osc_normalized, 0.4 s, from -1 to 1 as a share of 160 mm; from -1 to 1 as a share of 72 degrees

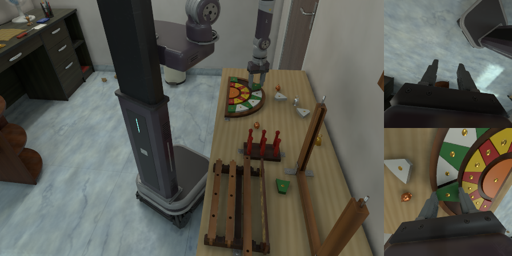R 337 -322 55, 0 0 -100, -71 70 0, 49. L 151 383 152, 0 0 -100, -76 -65 0, 47. Base. Camera -761 -763 745, 60 48 -65, 59 -80 -4

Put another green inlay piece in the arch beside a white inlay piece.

[0.000, 0.000, -0.017, 0.000, 0.000, 0.000, 0.08, 0.000, 0.000, 0.000, 0.000, 0.000, 0.000, 0.01, 0.000, 0.000, 0.000]
